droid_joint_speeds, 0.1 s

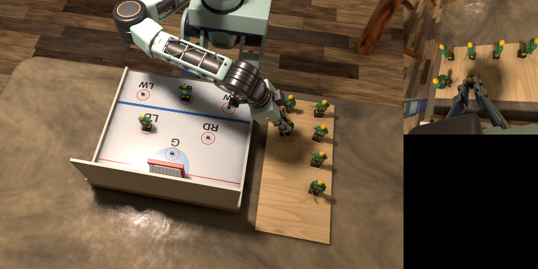R joints 38 88 95 108 -68 69 -37, 445 264 71, -14 50 -86, 96 26 0, 13. Torso joints 407. Camera 970 152 992, -43 -12 -90, -21 98 -3

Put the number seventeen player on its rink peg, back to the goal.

[0.08, -0.10, 0.02, 0.14, -0.04, -0.13, 0.33, 1.00, 0.000]
